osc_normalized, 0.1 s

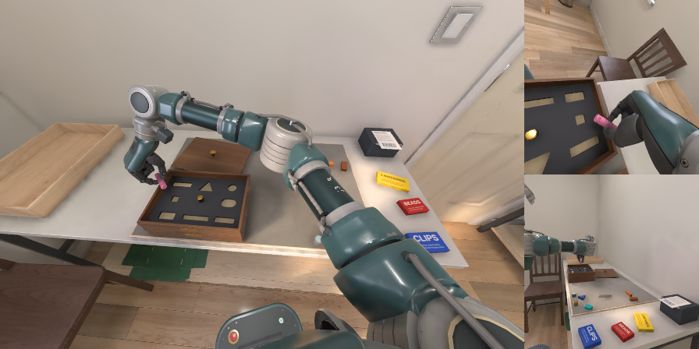R 526 194 117, 6 -12 -99, -40 91 -13, 2, tips 15 35 124, 16 59 125, 7 45 63, -10 43 56, -22 42 51. Base. Head -14 49. Camera 130 -20 517, 63 -16 -76, -25 -97 0

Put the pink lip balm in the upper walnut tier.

[0.006, -0.022, 0.004, -0.001, -0.007, 0.095, 1.00, 0.000, 0.000, 0.000, 0.000, 0.000, 0.000, 0.000, 0.000, 0.000, 0.000, 0.000, 0.000, 0.000, 0.000, 0.000, 0.000, 0.000, 0.000, 0.000, 0.000]
